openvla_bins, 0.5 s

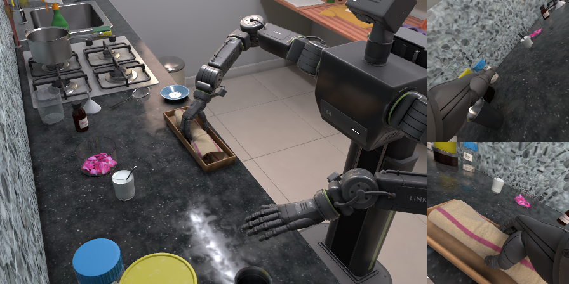R -54 -26 1344, 18 93 32, -84 32 -44, 44, tips 13 11 105, 17 69 105, 4 68 105, -10 67 102, -23 67 93. L 148 204 869, -26 78 57, 96 18 19, 25, tips 47 -87 63, 23 -120 81, 4 -129 86, -15 -121 82, -34 -103 72. Base. Camera 1686, 0 -80 -59

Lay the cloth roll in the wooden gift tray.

128 128 128 128 128 128 183 128 124 128 128 132 128 128 132 128 128 130 128 128 131 127 128 128 128 128 128 128 80 128 128 128 128 128 128 128 128 128 128 128 128 128 128 128 128 128 128
